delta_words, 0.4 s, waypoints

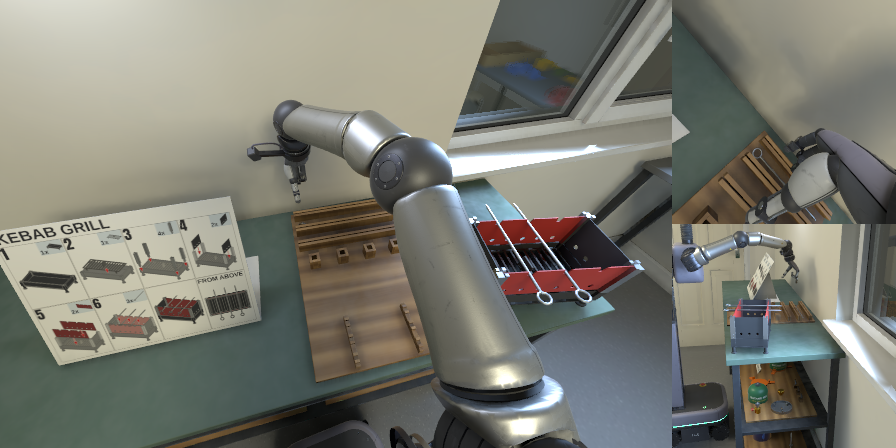R -100 439 501, 9 93 -36, -20 37 91, 54, tips 12 -6 104, 13 84 105, 6 36 62, -8 34 55. Base. Head -18 48. Camera 620, 0 74 67, 100 0 0

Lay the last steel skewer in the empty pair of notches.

R left 2 down 80 near 6 tipnear 1 close 1t500500500i500500500m500500500r500500500 B500500500
